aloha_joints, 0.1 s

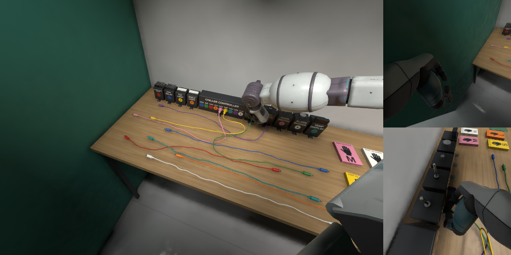R joints 96 78 -101 100 -119 79 7, 597 -642 37, 51 -11 -85, -75 -54 -38, 0, tips 22 46 133, 27 71 136, 9 56 78. L joints 111 87 -65 124 88 -87 51, 537 419 440, -14 -17 -98, -97 -19 17, 6, tips 24 -39 133, 26 -78 135, 9 -54 93. Torso joints 491. Base. Head -27 47. Camera 179 -34 656, 61 -31 -73, -45 -89 0
[1.946, 1.518, -1.139, 2.164, 1.533, -1.524, 0.893, 0.05, 0.024, -0.039, 0.133, 0.026, -0.078, 0.135, 0.009, -0.054, 0.093, 1.683, 1.353, -1.770, 1.741, -2.084, 1.372, 0.117, 0.00, 0.022, 0.046, 0.133, 0.027, 0.071, 0.136, 0.009, 0.056, 0.078, 0.491, 0.000, 0.000, 0.000, -0.470, 0.821]

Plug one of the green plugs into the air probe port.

[1.945, 1.518, -1.139, 2.164, 1.532, -1.524, 0.893, 0.05, 0.024, -0.039, 0.134, 0.026, -0.077, 0.136, 0.009, -0.054, 0.093, 1.681, 1.357, -1.767, 1.745, -2.083, 1.373, 0.116, 0.00, 0.022, 0.045, 0.133, 0.027, 0.071, 0.136, 0.009, 0.056, 0.078, 0.491, 0.000, 0.000, 0.000, -0.470, 0.821]
